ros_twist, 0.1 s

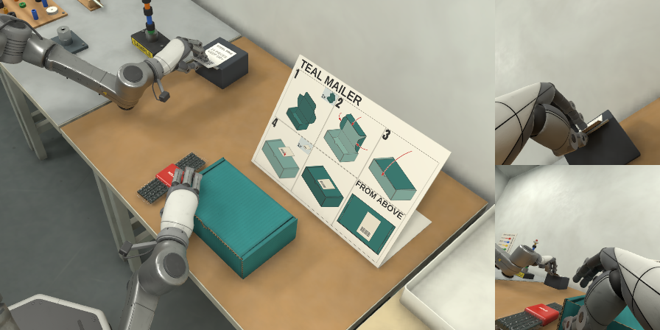R 508 -59 82, 31 76 -57, 57 33 75, 58, tips 12 13 134, 25 87 135, 7 88 135, -12 88 131. L 764 341 87, 74 22 -64, -61 -18 -77, 2, tips 17 -41 134, 25 -58 136, 6 -60 135, -12 -56 131. Base. Camera 257 -841 1047, 33 59 -74, 87 -49 0

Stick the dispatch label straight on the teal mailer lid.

right_twist: {linear: {x: -0.062, y: -0.047, z: 0.075}, angular: {x: -0.17, y: 0.01, z: 0.12}}
right_gripper: {position: 0.054}
right_thumb: {thumb_x: 0.000, thumb_y: 0.000, thumb_z: 0.000}
right_index: {index_x: 0.000, index_y: 0.000, index_z: 0.000}
right_middle: {middle_x: 0.000, middle_y: 0.000, middle_z: 0.000}
right_ring: {ring_x: 0.000, ring_y: 0.000, ring_z: 0.000}
left_twist: {linear: {x: -0.023, y: -0.001, z: 0.086}, angular: {x: 0.00, y: 0.00, z: 0.00}}
left_gripper: {position: 0.000}
left_thumb: {thumb_x: -0.003, thumb_y: -0.036, thumb_z: -0.009}
left_index: {index_x: 0.000, index_y: 0.000, index_z: 0.000}
left_middle: {middle_x: -0.003, middle_y: 0.025, middle_z: -0.003}
left_ring: {ring_x: 0.010, ring_y: 0.003, ring_z: -0.008}
cmd_vel: {linear: {x: 0.000, y: 0.000}, angular: {z: 0.00}}
